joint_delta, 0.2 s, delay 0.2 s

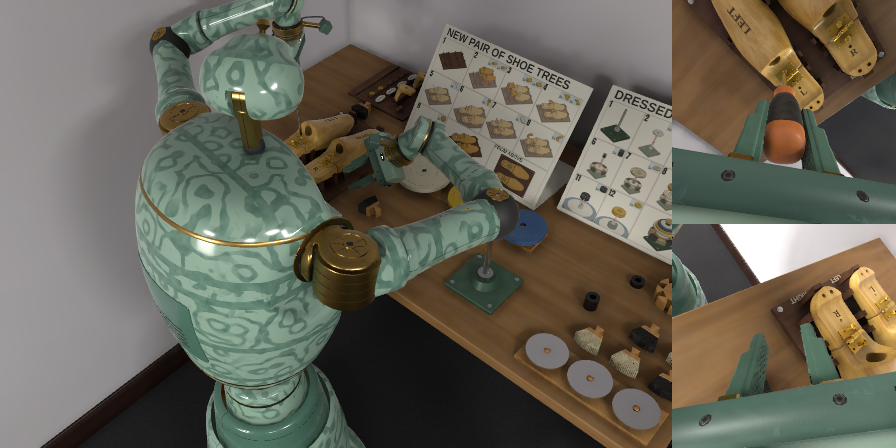R joints 89 12 -93 86 -71 71 -132, 376 116 960, -51 60 -62, 31 80 51, 33. L joints 102 72 -71 114 155 -141 -130, 413 363 1086, 0 -1 -100, -75 -66 0, 29. Torso joints 298. Base. Camera -345 -805 1982, 41 57 -71, 77 -63 -6

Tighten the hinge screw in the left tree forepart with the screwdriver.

L585508402501480548972490 B500500500
